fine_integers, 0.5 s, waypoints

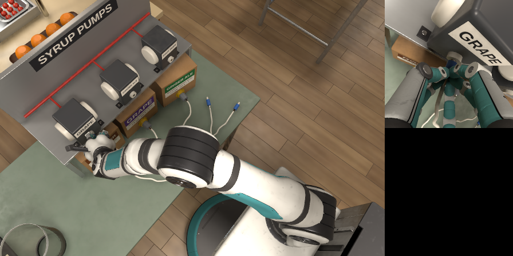R 716 172 278, 66 -20 -73, -33 -94 -4, 8, tips 0 -10 145, 11 -4 144, 5 8 144, -8 14 146, -15 -4 146. Base. Camera 245 256 1321, 21 -31 -93, -77 -64 4
71640,17178,27834,27951,-5011,11228,798,0,-1050,14454,1138,-374,14429,495,810,14357,-838,1360,14603,-1503,-382,14600,0,0,0

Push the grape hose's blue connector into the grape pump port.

72788,17144,28055,27919,-5014,11361,0,0,-852,14346,804,-229,14224,442,591,14202,-430,634,14200,-752,-268,14268,10,-1,-1
